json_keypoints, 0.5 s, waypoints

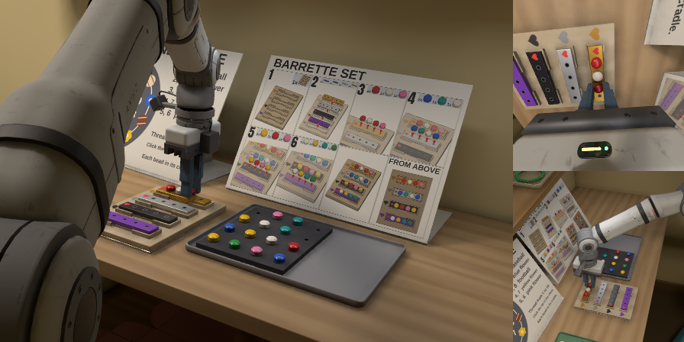R 522 533 43, -1 0 -100, 91 42 -1, 17. Camera -9 -343 419, 58 75 -31, 80 -59 8
{"arm": {"points": [522.8, 533.3, 163.0, 505.2, 525.8, 43.1, 538.5, 541.0, 42.9]}}

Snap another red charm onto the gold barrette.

{"arm": {"points": [522.6, 533.3, 146.4, 512.7, 529.2, 26.4, 530.9, 537.5, 26.3]}}
